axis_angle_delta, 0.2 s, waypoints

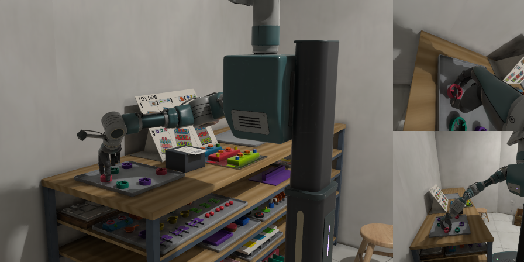R 625 71 31, -1 -1 -100, 85 -52 0, 34, tips 15 22 124, 24 71 125, 5 70 125, -10 40 62, -21 39 56. Base. Camera -500 1061 484, 58 -79 -20, -80 -59 0

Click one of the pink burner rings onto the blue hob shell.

position: -0.1 -1.0 3.3; rotation: 0.00 0.04 1.00 2.2; gripper: 1.9; thumb: 0.2 2.6 -0.8; index: -0.2 -1.5 -0.4; middle: 0.0 -1.3 -0.4; ring: 0.0 0.0 -0.3; little: 0.0 0.1 -0.2
base: 0.0 0.0 0.0
